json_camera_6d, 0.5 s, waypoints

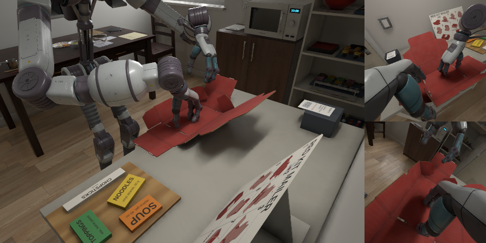R 10 -4 993, -6 87 48, 66 -33 67, 61, tips 22 17 153, 30 99 155, 6 99 154. L 72 -210 1102, -26 88 40, -65 -47 60, 92, tips 21 -2 153, 30 -115 155, 6 -114 154. Base. Camera 565, -2 -84 -54
{"right": {"position": [0.010, -0.004, 0.993], "rotation": [-0.747, -0.356, 0.561, 0.662, -0.328, 0.674], "gripper": 0.061, "thumb": [0.022, 0.017, 0.153], "index": [0.030, 0.099, 0.155], "middle": [0.006, 0.099, 0.154]}, "left": {"position": [0.072, -0.210, 1.102], "rotation": [-0.713, 0.101, -0.694, -0.650, -0.468, 0.599], "gripper": 0.092, "thumb": [0.021, -0.002, 0.153], "index": [0.030, -0.115, 0.155], "middle": [0.006, -0.114, 0.154]}, "base": [0.000, 0.000, 0.000]}

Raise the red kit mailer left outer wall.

{"right": {"position": [0.008, 0.010, 1.002], "rotation": [-0.745, -0.358, 0.563, 0.662, -0.291, 0.691], "gripper": 0.068, "thumb": [0.022, 0.017, 0.153], "index": [0.031, 0.111, 0.155], "middle": [0.006, 0.099, 0.155]}, "left": {"position": [0.033, -0.130, 1.093], "rotation": [-0.588, 0.174, -0.790, -0.712, -0.575, 0.403], "gripper": 0.093, "thumb": [0.021, -0.001, 0.153], "index": [0.030, -0.115, 0.155], "middle": [0.006, -0.114, 0.154]}, "base": [0.000, 0.000, 0.000]}
